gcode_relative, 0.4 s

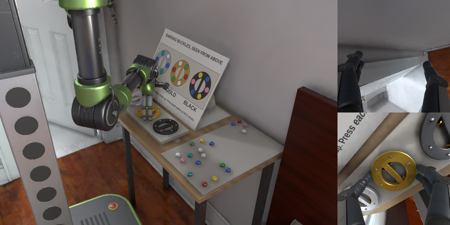R 337 61 32, 0 0 -100, -48 -88 0, 97, tips 0 -57 145, 12 57 146, -12 56 146. L 452 762 259, 41 63 -66, -16 -66 -73, 126, tips 0 75 145, 12 -74 147, -12 -74 147. Base. Camera -102 -991 749, 38 75 -54, 89 -45 -1

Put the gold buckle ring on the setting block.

T1 G91 G1 X0.9 Y-5.8 Z22.7 A0.0 B0.0 C0.0 S80.5
T1 M100 (thumb) 0.0 11.8 -0.1
T1 M100 (index) 0.0 -12.3 -0.1
T1 M100 (middle) 0.0 -12.3 0.0
